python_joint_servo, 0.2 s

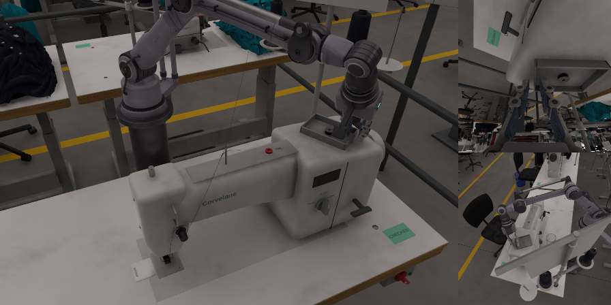R joints 18 45 96 26 93 88, 598 -81 257, 9 44 -89, -97 26 3, 21. Camera 573 -825 741, -27 74 -62, 94 35 1
arm.servo_j([0.310, 0.786, 1.679, 0.462, 1.624, 1.539])
arm.gripper.move(0.021)

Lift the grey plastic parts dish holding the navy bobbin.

arm.servo_j([0.372, 0.803, 1.742, 0.634, 1.661, 1.500])
